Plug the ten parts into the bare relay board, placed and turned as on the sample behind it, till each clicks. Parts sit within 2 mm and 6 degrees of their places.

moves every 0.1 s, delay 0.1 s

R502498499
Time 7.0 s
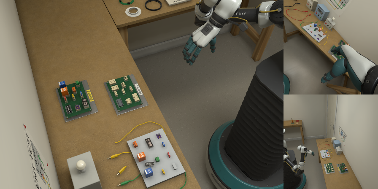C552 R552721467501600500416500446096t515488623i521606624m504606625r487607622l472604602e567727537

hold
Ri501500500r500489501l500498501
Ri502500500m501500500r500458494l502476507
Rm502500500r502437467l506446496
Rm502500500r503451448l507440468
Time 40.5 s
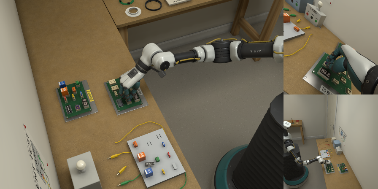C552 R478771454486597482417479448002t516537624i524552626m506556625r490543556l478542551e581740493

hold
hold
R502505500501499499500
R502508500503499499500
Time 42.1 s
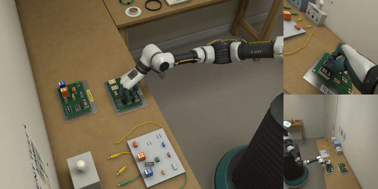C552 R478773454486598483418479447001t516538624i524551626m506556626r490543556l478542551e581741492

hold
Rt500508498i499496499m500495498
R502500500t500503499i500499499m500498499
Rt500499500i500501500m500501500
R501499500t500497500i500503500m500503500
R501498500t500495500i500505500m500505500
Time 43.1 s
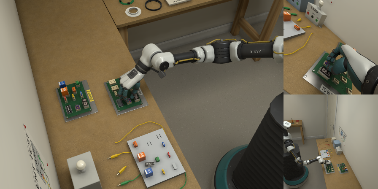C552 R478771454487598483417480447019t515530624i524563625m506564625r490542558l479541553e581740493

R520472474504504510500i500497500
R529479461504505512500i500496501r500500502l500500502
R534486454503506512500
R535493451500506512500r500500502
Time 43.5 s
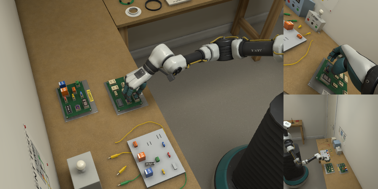C552 R484761445475596488418473451018t515531624i524564625m506563625r490541563l478540557e586742497

R534495451499505511500r500500502l501500502
R533497452498504506500
R533499452497504500500
R532501452498504493500
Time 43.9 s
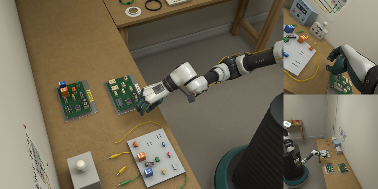C552 R497759425461592490419461457017t515531624i524562626m506563625r490541565l479540559e595760481

R530503453500503487500r500499501l500499500
R527505456502502484500
R523509462504502484500
R516512474505501485500
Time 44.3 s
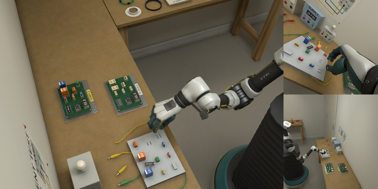C552 R509761406475596491412473461017t515531624i524562626m506563625r490540566l479539559e599770449

R508512486505501487500
R503508496504500492500
hold
hold
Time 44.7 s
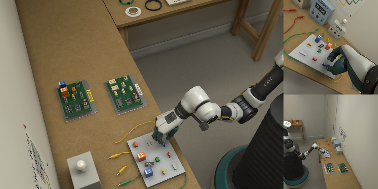C552 R514766399492600497408492462017t515531624i524562626m506563625r490540566l479539559e598768435

R501497499
R501498499i500499500
R500503498499501500500t500501500m500499500
R500509498
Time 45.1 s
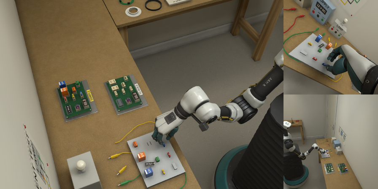C552 R514766399492600498408492461017t515531624i524562626m506563625r490540566l479539559e598768435

R500513498
R501514499
R501512500
R501509500
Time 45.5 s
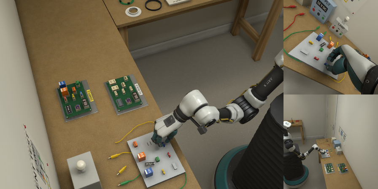C552 R514772399493600497408492462015t515532624i524561626m506562625r490540566l479539559e600769436

R501505500
R501503499
hold
hold
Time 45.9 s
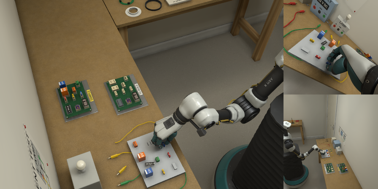C552 R513775399493600497408492462015t515532624i524561626m506562625r490540566l479539559e602770436

hold
R502499501
R502500502
hold
hold
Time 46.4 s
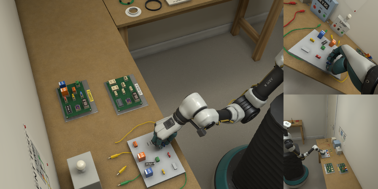C552 R514775399492600497408492462015t516532624i524561626m506562625r490540566l479539559e602770437

hold
Rt499499500
Rt499504500i500494500m500495500
hold
Ri500494499m500495500
Rt500504500i500494499m500495500
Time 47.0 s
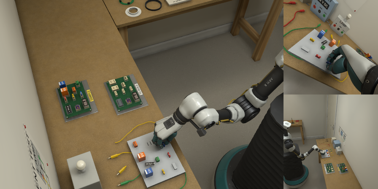C552 R514775399493600497408492462008t515535624i524557626m506558625r490540566l479539559e602770437

Rt500504500i500495500m500495500
Rt500499500i500499500m500495500
R501499499t501506498i499498499m500498499r500500499
Rt501513495i498495497m499496496r500500497l501501498
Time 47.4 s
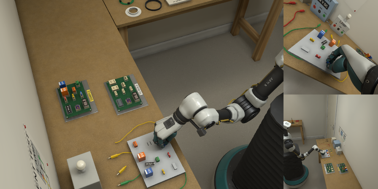C552 R514775399493600497408492462003t515536625i524553626m507554626r490540566l479539559e602770437

Rt502518494i498493497m499494496
R502496500r500500497l501500497
R502493500i498492497r500500497l500500498
R501486500t501514495r500500497l500500498
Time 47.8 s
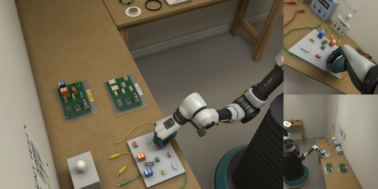C552 R514775399493600497408492462000t515539624i523553625m506554625r490540563l479539557e602770437

R500479501m500493496r500500497l500500498
R496474510
R490473522500501500500r500500497l500501498
R484478536
